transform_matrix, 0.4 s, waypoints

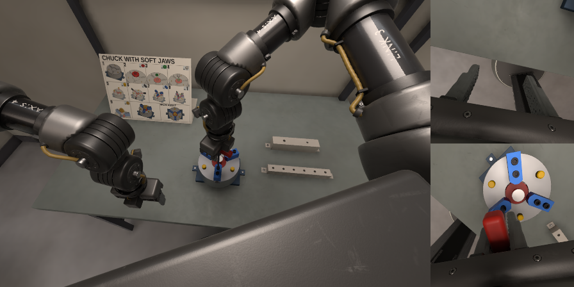R 398 -112 1019, 4 3 -100, 64 -77 0, 17. L 332 120 973, 0 0 -100, -38 -92 0, 69. Base. Head -17 56. Camera 119 -22 1510, 54 -17 -83, -30 -95 0
right matrix: 0.768 0.639 0.040 0.398 0.638 -0.770 0.030 -0.112 0.050 0.003 -0.999 1.019; gripper: 0.017
left matrix: 0.924 -0.383 0.003 0.332 -0.383 -0.924 -0.002 0.120 0.003 0.000 -1.000 0.973; gripper: 0.069
base: 0.000 0.000 0.000
head: -0.301 0.970

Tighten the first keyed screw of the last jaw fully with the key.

right matrix: 0.835 0.547 0.051 0.399 0.547 -0.837 0.022 -0.113 0.055 0.010 -0.998 1.019; gripper: 0.000
left matrix: 0.924 -0.383 0.003 0.332 -0.383 -0.924 -0.002 0.121 0.003 0.001 -1.000 0.973
